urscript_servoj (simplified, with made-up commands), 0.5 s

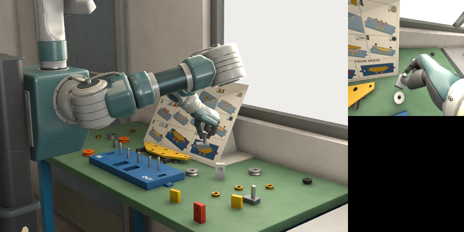R joints 106 29 -116 106 56 -69 132, 603 -24 132, 19 32 -93, 81 -59 -3, 1, tips 15 35 124, 16 56 125, 6 46 63, -10 43 56, -22 41 51. Torso joints 667. Base. Camera -621 -1182 602, 66 71 -23, 73 -68 -2
servoj([1.8477, 0.5007, -2.0223, 1.8438, 0.9704, -1.1999, 2.3101])
rq_move(252)
set_thumb([0.015, 0.035, 0.124])
set_index([0.016, 0.056, 0.125])
set_middle([0.006, 0.046, 0.063])
set_ring([-0.010, 0.043, 0.056])
set_little([-0.022, 0.041, 0.051])
set_torso([0.667])
set_base([0.000, 0.000, 0.0000])

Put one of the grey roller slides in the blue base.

servoj([1.8386, 0.4667, -1.9918, 2.1397, 0.8060, -1.1784, 2.4109])
rq_move(254)
set_thumb([0.017, 0.051, 0.118])
set_index([0.019, 0.039, 0.119])
set_middle([0.006, 0.045, 0.063])
set_little([-0.021, 0.041, 0.051])
